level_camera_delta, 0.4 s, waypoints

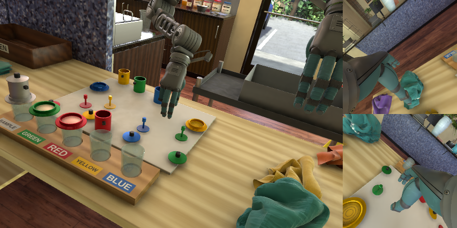R 57 368 699, 0 100 0, -31 0 -95, 71, tips 15 4 124, 24 90 126, 6 90 126, -10 40 66. L 267 148 413, 0 100 0, 45 0 89, 96, tips 15 12 123, 21 -106 124, 4 -106 125, -13 -107 122. Camera 471, 8 49 87, 99 -15 0

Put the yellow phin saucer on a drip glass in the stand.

R592538546500493500499t500500500i500500500m500501500r500500500 L500500500
